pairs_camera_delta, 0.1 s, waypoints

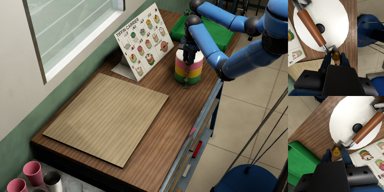R 269 -306 1923, 0 73 68, -81 40 -44, 34. L 232 -186 1796, -1 74 68, 66 51 -55, 30. Base. Camera 2122, 0 -73 -68

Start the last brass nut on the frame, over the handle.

R: position x=+0 y=+0 z=+0 rotation rx=+0.1 ry=+0.2 rz=+0.4 | L: position x=+0 y=+0 z=+0 rotation rx=+0.1 ry=-18.3 rz=-17.0 grip=-1 | base forward=+1 left=+1 turn_left=+0.0
